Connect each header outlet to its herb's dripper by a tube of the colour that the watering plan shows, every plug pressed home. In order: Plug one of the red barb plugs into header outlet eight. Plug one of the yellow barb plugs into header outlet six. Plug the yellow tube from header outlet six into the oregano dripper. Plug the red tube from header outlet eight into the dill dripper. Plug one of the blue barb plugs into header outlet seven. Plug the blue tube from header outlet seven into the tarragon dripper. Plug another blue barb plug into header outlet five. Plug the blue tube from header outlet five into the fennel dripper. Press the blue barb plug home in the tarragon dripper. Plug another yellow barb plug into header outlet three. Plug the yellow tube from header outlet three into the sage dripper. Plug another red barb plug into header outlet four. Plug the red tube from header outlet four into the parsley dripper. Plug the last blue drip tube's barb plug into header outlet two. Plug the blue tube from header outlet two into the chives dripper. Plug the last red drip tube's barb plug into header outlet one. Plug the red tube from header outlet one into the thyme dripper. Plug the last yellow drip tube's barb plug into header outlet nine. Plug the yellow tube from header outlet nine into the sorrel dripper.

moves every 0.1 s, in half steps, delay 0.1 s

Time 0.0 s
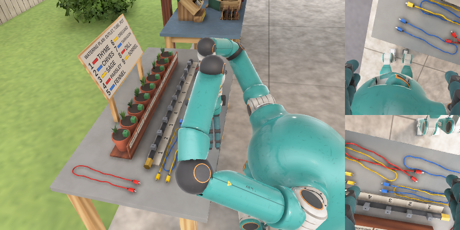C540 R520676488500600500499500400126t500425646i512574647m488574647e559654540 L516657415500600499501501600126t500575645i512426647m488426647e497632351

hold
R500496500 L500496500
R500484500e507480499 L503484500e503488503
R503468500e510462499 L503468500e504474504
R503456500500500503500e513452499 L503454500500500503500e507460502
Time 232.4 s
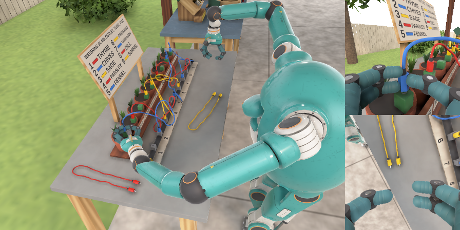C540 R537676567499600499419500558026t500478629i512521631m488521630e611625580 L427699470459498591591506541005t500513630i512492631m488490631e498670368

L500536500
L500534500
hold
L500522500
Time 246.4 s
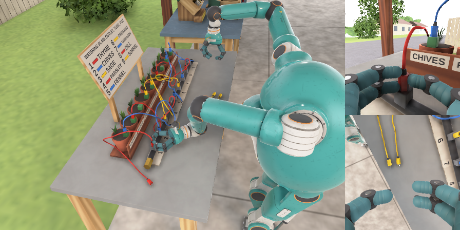C540 R537676568499600499419500558026t500478629i512521631m488521630e611625580 L456716459406501465465506594010t500517630i512490631m488488630e511653439

Lt500506499m500488500
Lt500503499i500492500m500491500
Lm500498500
hold
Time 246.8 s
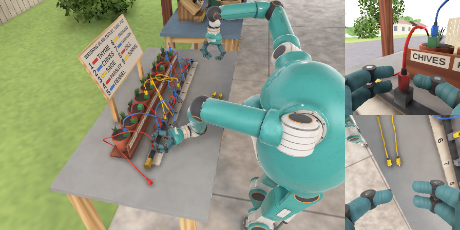C540 R537676568499600499419500558026t500478629i512521631m488521630e611625580 L456716459406501465465506594028t500523630i512479631m488477631e511653439

L508500503502500496500t500499500m500502500
L522498506504500490500
L536494512508500476500
L546488517512500461500
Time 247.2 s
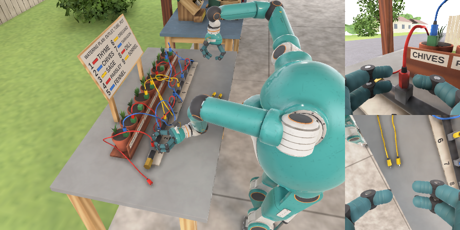C540 R537676568499600499419500558026t500478629i512521631m488521630e611625580 L459716460406507465466506594026t500522630i512479631m488479630e510649438

L548476512513502447500
L540466504509506439500
L522446488499512435500
L504428469490520432500
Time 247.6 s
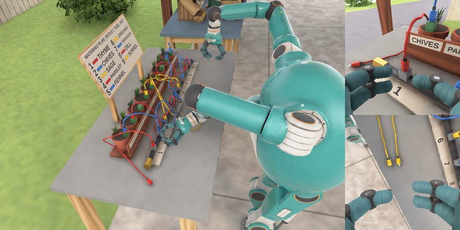C540 R537676568499600499419500558026t500478629i512521631m488521630e611625580 L469711462416545470472512595026t500522630i512479631m488479630e503628427

L484426446485530435500
L469438427482538437500
L461458413483542439500
L456478404486546442500
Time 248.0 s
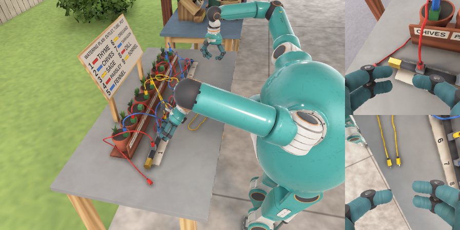C540 R537676568499600499419500558026t500478629i512521631m488521630e612625580 L465698449441578479505530595026t500522630i512479631m488479630e498610395

L456502404491548445500
L458520410494550448500
L462542423498552449500
L468566437503554451500
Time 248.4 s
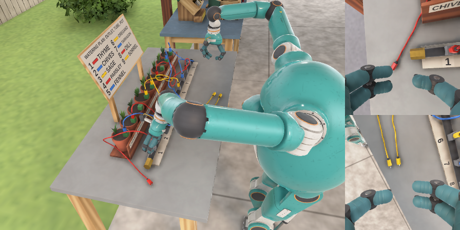C540 R537676567499600499419500558026t500478629i512521631m488521630e612625580 L457700430472595490550523584026t500522630i512479631m488479630e498614370

L477574453507548458500
L485562467508536470500
L491538481505524482500
L496516493502512493500
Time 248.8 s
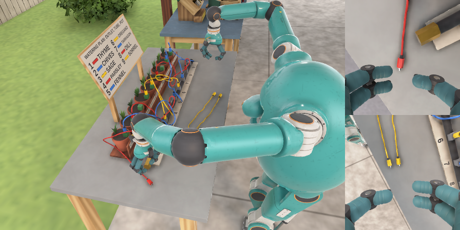C540 R537676567499600499419500558026t500478629i512521631m488521630e611625580 L454714421498600500576501565026t500522630i512479631m488479630e496627366

hold
hold
L500524500
L500548497500502500500
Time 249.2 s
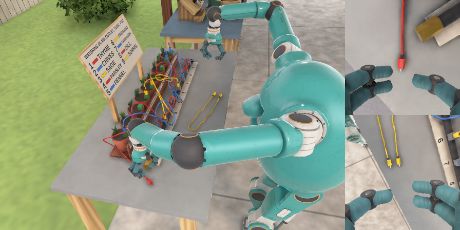C540 R537676568499600499419500558026t500478629i512521631m488521630e611625580 L453715420500600500578500562026t500522630i512479631m488479630e496628366

L500564497e491528514
L499564499499502501500
L500556500
L501542499
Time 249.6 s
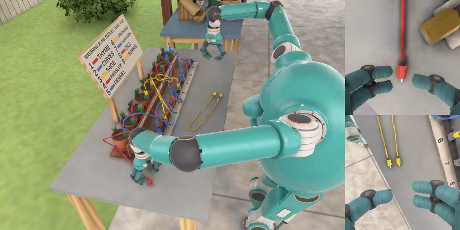C540 R537676568499600499419500558026t500478629i512521631m488521630e611625580 L454729420500600499579500561026t500522630i512479631m488479630e494635369

L499526499
L500516500
hold
L500502500
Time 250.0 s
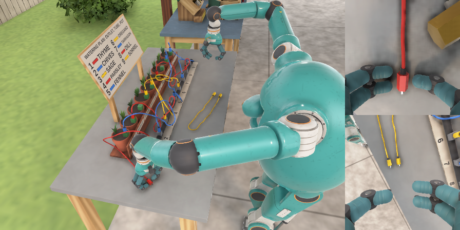C540 R537676567499600499419500558026t500478629i512521631m488521630e611625580 L454734420500600500579501561026t500522630i512479631m488479630e493637370

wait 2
Lt500496500i500505500m500505500
hold
Lt500496500i500505500m500505500
Lt500497500i500505500m500505500
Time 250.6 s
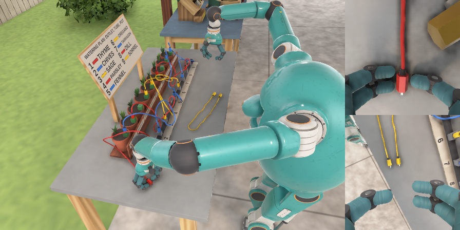C540 R537676568499600499419500558026t500478629i512521631m488521630e611625580 L453734420500600500579501561018t500518630i512483631m488483630e493637370

Lt500497500i500505500m500505500
Lt500497500i500505500m500505500
Lt500501500i500505500m500502500
Lt500498498i500503498m500502498
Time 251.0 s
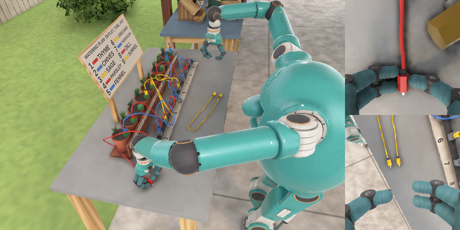C540 R537676568499600499419500558026t500478629i512521631m488521630e611625580 L453734420500600500579501561012t500517630i512488631m488487631e494637370

Lt500490494i500507495m500508495
Lt500483489i500511492m500512492
Li500511493
Lt500486492i500512494m500513494
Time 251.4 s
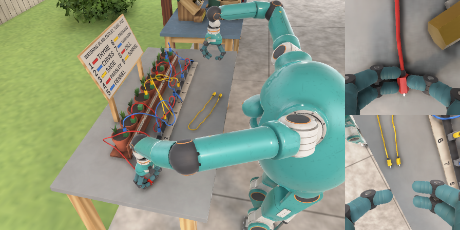C540 R537676567499600499419500558026t500478629i512521631m488521630e611625580 L453734420500600500579501561007t500513627i512490629m488489629e493637370

hold
Lt500486492i500512494
Lt500485491i500513493m500515493
L501492499503500500500t500484490i500514492m500515492
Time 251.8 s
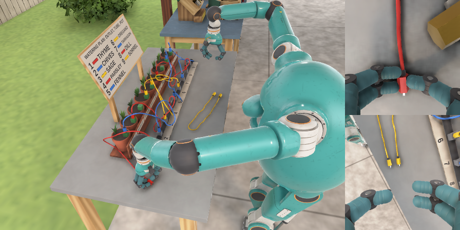C540 R537676568499600499419500558026t500478629i512521631m488521630e611625580 L453734420500600500579501561007t500513628i512490629m488489630e494637370

L503472497m500516492
L503444494511498503500
L507420487524496505500t500483489i500514492m500516491
L516408476535496508500
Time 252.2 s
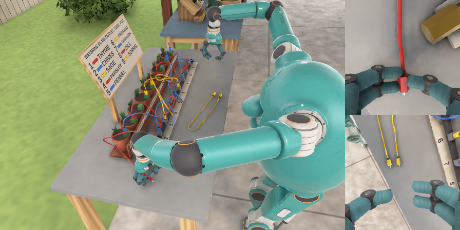C540 R537676568499600499419500558026t500478629i512521631m488521630e611625580 L454723419498600509578496562006t500513629i512491630m488489630e497631361

L525402468545494510500
L536410454551494510500e587468370
L550426439554494510500
L561442439555494511500t500482487i500514491m500516491
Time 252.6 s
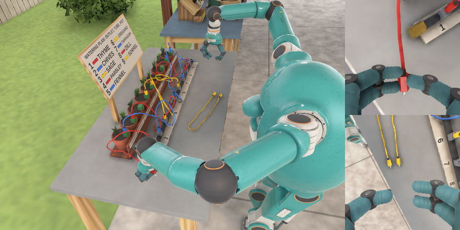C540 R537676568499600499419500558026t500478629i512521631m488521630e612625580 L462703410488589544576480561006t500514629i512492630m488490630e515624333

L565458449552494511500
L558464480549494511500
L549466525546492511500
L539468565541492511500
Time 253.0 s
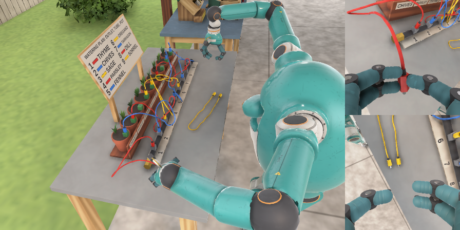C540 R537676567499600499419500558026t500478629i512521631m488521630e611625580 L475694407478566572575465555006t500514629i512492630m488490630e535624318

L533470593536492512500
L530470607534492512500
L530470612531490512500
L528468617528490515500e431524541
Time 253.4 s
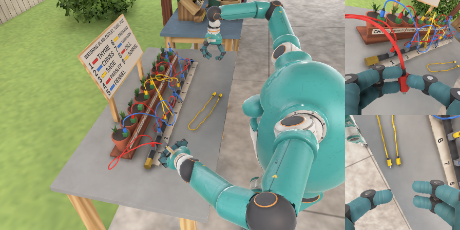C540 R537676567499600499419500558026t500478629i512521631m488521630e611625580 L481687429467544584575459551006t500514629i512491630m488490630e529627321

L527466618524488516500e417524560
L516474612517486515500e409528578
L500478610512486516500
L479488608509484519500
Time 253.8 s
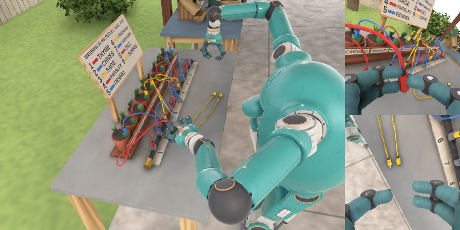C540 R537676567499600499419500558026t500478629i512521631m488521630e611625580 L484681454455528585575461553006t500514629i512491630m488490630e510632337

L456498605507482519500
L441504600502480517500
L431506599501478518500
L428508599498476518500
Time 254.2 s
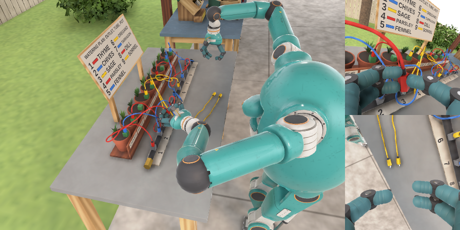C540 R537676567499600499419500558026t500478629i512521631m488521630e611625580 L472681477441519578572470562006t500514629i512491630m488490630e495640363

L428510599495476518500
L428510599494474520500
L427512597492472521500
L430518589491472522500
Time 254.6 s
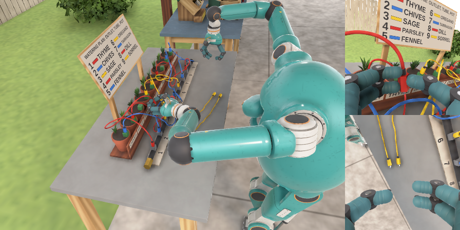C540 R537676568499600499419500558026t500478629i512521631m488521630e611625580 L456684498425512565563483576006t500514629i512491630m488490630e492646392

L432524576491474522500
L439534561492476521500
L447542543494480517500
L460540525495484513500
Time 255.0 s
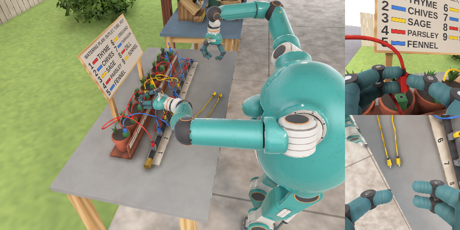C540 R537676568499600499419500558026t500478629i512521631m488521630e611625580 L443690512414503550550496586006t500514629i512491630m488490630e498656416

L474528511497490508500
L487516504
L494508500
hold
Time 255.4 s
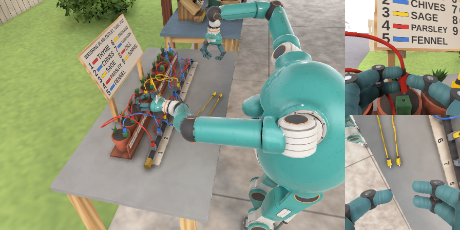C540 R537676567499600499419500558026t500478629i512521631m488521630e611625580 L440694514411500546546500589006t500514629i512491630m488490630e501660421

hold
hold
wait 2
L497500500
hold
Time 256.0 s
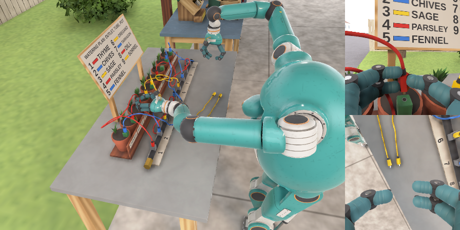C540 R537676567499600499419500558026t500478629i512521631m488521630e611625580 L439694514411501546546499589006t500514629i512491630m488490630e501660421

hold
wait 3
L500506503496500504500
L500510506491500505500
L500512506491500505500
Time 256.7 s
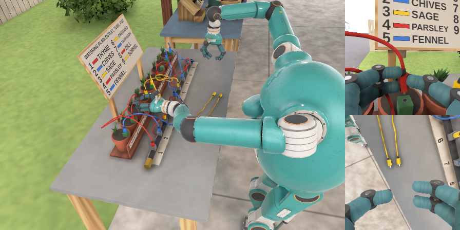C540 R537676567499600499419500558026t500478629i512521631m488521630e611625580 L439695514411500546546502589006t500514629i512491630m488490630e501661422

L500510506491500505500
L500514503
L500516500
L500520500
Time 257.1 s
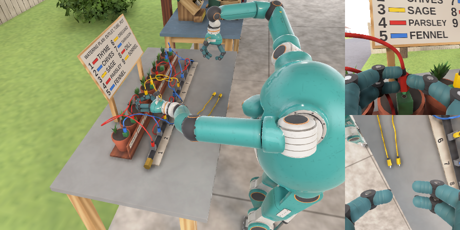C540 R537676568499600499419500558026t500478629i512521631m488521630e611625580 L439698515411500546546508588006t500514629i512491630m488490630e503662423

L500524500
L500530500
L500536500
L500532500
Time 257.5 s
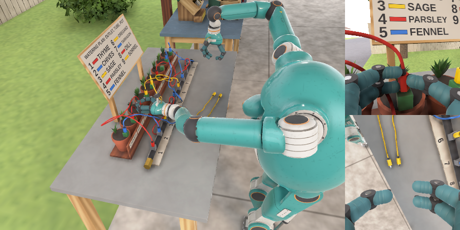C540 R538676567499600499419500558026t500478629i512521631m488521630e611625580 L439700515411499546546508589006t500514629i512491630m488490630e504665424

L499530499
L499520499
L499512499
L499510499
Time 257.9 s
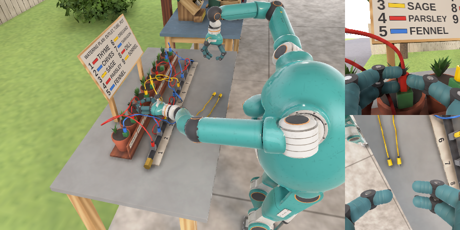C540 R538677567499600499419500558026t500478629i512521631m488521630e611625580 L439700515411499546546508588006t500514629i512491630m488490630e504664424

hold
L499508499
hold
L499502501
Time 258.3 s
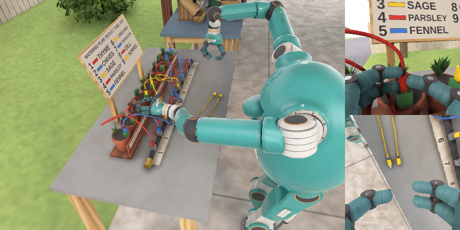C540 R537676567499600499419500558026t500478629i512521631m488521630e611625580 L439700515411500546546508588006t500514629i512491630m488490630e503664424

hold
hold
hold
L500500500500500500500
hold
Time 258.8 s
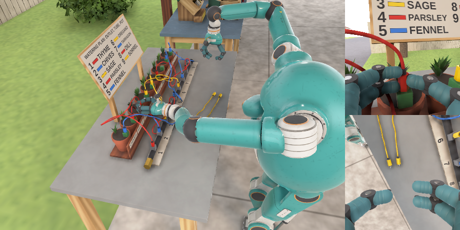C540 R537676567499600499419500558026t500478629i512521631m488521630e611625580 L439700515411500546546508588006t500514629i512491630m488490630e503664424

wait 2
Lt500481487i500515491
Lt500484489i500512492m500513492
Lt500494495i500502497m500503497
Lt500505500i500491500m500493500
Lt500509501i500488500m500489500
Lt500510502i500487501m500489500
Lt500506501i500493501m500491501
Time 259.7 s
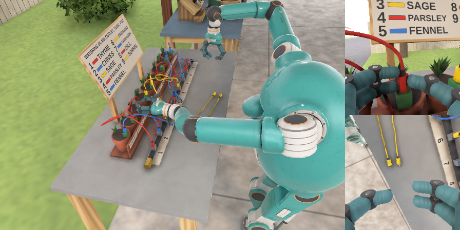C540 R537676568499600499419500558026t500478629i512521631m488521630e612625580 L439700515411500546546508588019t500519630i512483630m488483630e503663424

L500504500t500502500m500494501
Lt500500499m500496501
R504518496501498501500 L507502496497500497500
R510548488504494507500 L517500489496500493500t500499500i500501500m500499500
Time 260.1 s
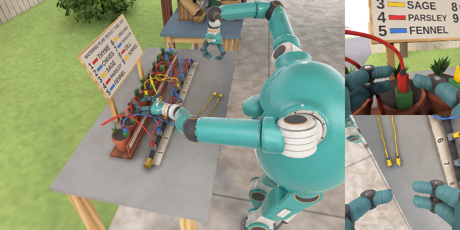C540 R537676567499600499419500558026t500478629i512521631m488521630e612625580 L439700515411501546546508588029t500523629i512478631m488476631e503663423

R518576478507490510500 L529496481492500480500
R523596472510486513500 L543492476485502467500m500501500e470432465
R525606471510486516500 L549488464483506459500m500503500e467398460
R526608469510486516500 L548486452483510453500e470382448
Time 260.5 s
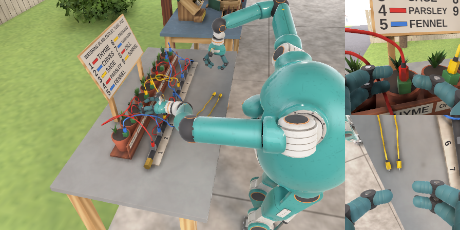C540 R541694563491599505414490551026t500478629i512521631m488521630e618619577 L447699510414520546548506587027t500522630i512479631m488476631e497649416

R522590474508486512500 L538484430495518457500e474386420
R513562479505490509500 L526480409512526466500e479408382
R507534487503496506500 L515480389525530474500e484454338
R503514494 L509480379533532480500
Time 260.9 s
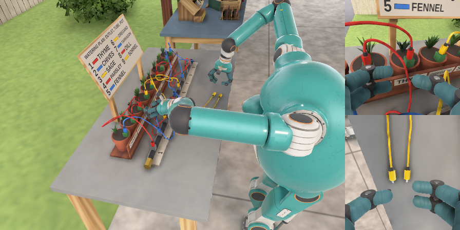C540 R545711558482598509412480543026t500478629i512521631m488521630e618621578 L455696494431542559561490579026t500522630i512479631m488479631e492631391

R501504499 L507482374534530484500
L506478376534528489500
L507480383528526492500
L505484390520522495500
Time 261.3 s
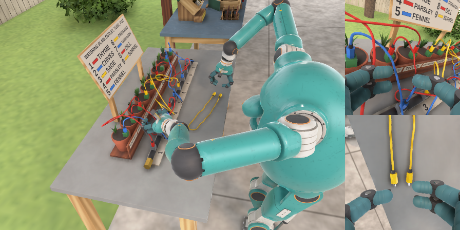C540 R545712558482598509412480543026t500478629i512521631m488521630e618621578 L458691468449531580573465559026t500522630i512479631m488479631e500640351

L505484401516518496500
L505490418511512497500e564550414
L503492434506508497500e557544438
L503492445503506497500e555558450
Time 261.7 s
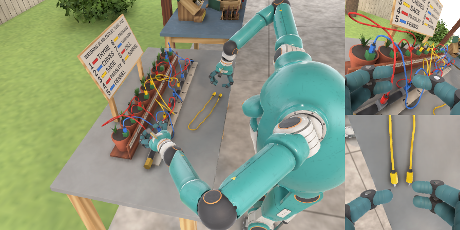C540 R545712558482598509412480543026t500478629i512521631m488521630e618621578 L460687449460524589578457546026t500522630i512479631m488479631e514650332

L501492443501506499500e559568455
L505490427500506500500e565558452
L508480404497506500500e573530447
R500498500501498501500 L510476388490504498500e573492447
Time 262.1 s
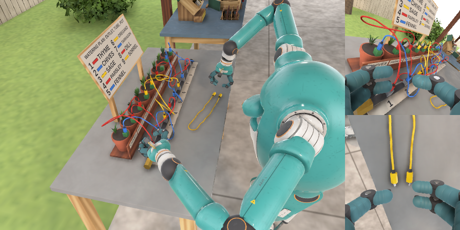C540 R545713558482598509412480543026t500478629i512521631m488521630e618622578 L461685434464524590579456543026t500522630i512479631m488479631e528660321

R500498500 L510470383482502501500
R501502499500500500500 L510474388476502501500
R500502500 L508474396473500501500
L507474403470498501500
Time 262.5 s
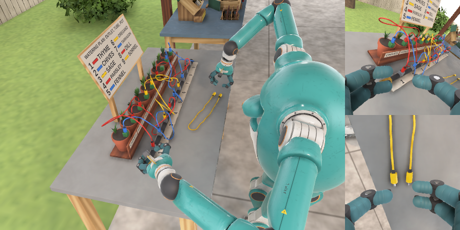C540 R545712558481598509412479542026t500478629i512521631m488521630e618621578 L463680409466538586580463548026t500522630i512479631m488479631e542646311

L508478415469498502500e543418490
Re500502500 L507482429470498504500e537456492
L507482432472496502500e538492488
L508484418463494502500e537512487
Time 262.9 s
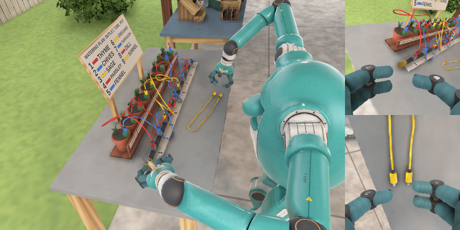C540 R545713558481598509412479542026t500478629i512521631m488521630e618622578 L465676391464555575580476556026t500522630i512479631m488479631e550636309

L507468400453494506500e537510487
L506476405456494503500e526502492
L504482432469494502500e516496496
L502490465482496501500e509498497
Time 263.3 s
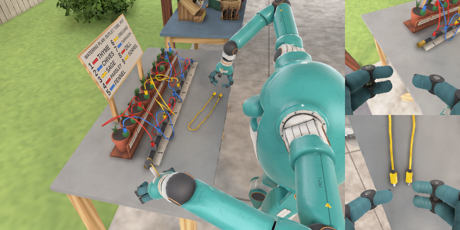C540 R545712558481598509412479542026t500478629i512521631m488521630e618621578 L467672372460574554578496563026t500522630i512479631m488479631e557637307

L499494487
L499500499497500500500
hold
hold
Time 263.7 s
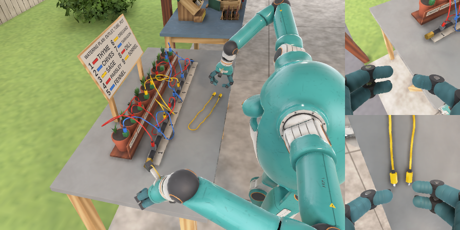C540 R545712558481598509412479542026t500478629i512521631m488521630e618622578 L467671369459577549577500564026t500522630i512479631m488479631e557637307

hold
hold
L501500501
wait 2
R503522500
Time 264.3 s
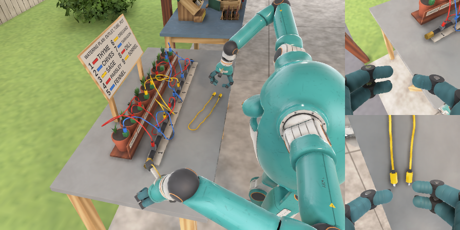C540 R545712558481598509412479542026t500478629i512521631m488521630e618621578 L467671369459577549577500564026t500522630i512479631m488479631e557637306

R504546499
R504564499500498500500
R506568500
R504560499
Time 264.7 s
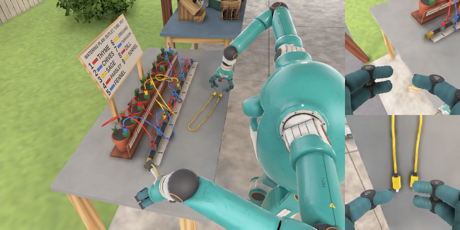C540 R546723557481598509412479542026t500478629i512521631m488521630e616631581 L467671369459577549577500564026t500522630i512479631m488479631e557637306

R501544499
R500528500
R501516501
hold
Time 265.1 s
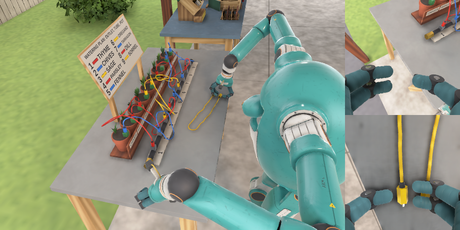C540 R546731557481598509412479542026t500478629i512521631m488521630e616637582 L467671369459577549577500564026t500522630i512479631m488479631e557637306

hold
R500502500t500503500i500496500m500496500
Rt500504501i500495500m500495500
R500502500500500500500i500495500m500495500
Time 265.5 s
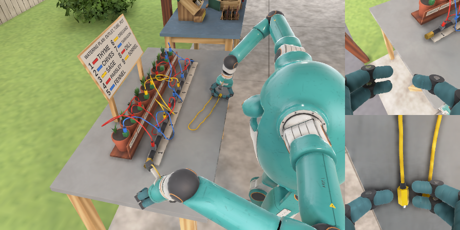C540 R546732557481598509412479542021t500480629i512518631m488519630e616637582 L467671369459577549577500564026t500522630i512479631m488479631e557637306

Rt500503500i500495500m500495500
Rt500503500i500495500m500495500
Rt500503500i500495500m500495500
Rt500503500i500495500m500495500
